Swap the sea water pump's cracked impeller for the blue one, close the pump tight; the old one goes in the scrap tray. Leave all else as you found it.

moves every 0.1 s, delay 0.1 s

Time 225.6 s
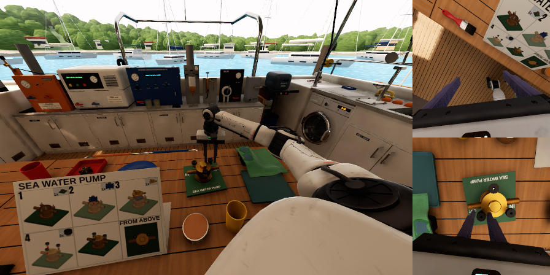C533 R506626386500600500400500494035e565565340 L385575249500600500569500573128e390519175 E454533

R500500500500445501500
R500500499500445501500
R500500500500445500500
R500500500500446500500
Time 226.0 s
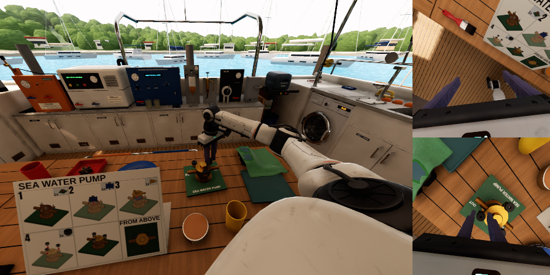C533 R506626386500600500447500415035e565563341 L385575249500600500569500573128e390519175 E454533

R500500500500446500500
R500500500500445500500
R500500500500445500500
R500500500500445501500
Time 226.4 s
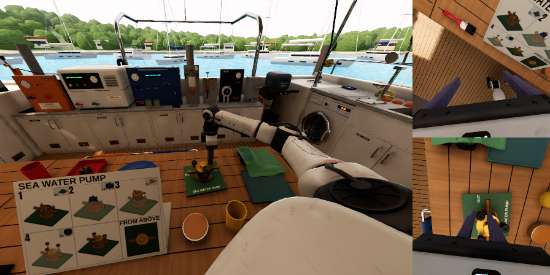C533 R506626386500600500517500401035e566562341 L385575249500600500569500573128e390519175 E454533

R500500500500445501500
R500500500500445500500
R500500500500446500500
R500499500500446500500
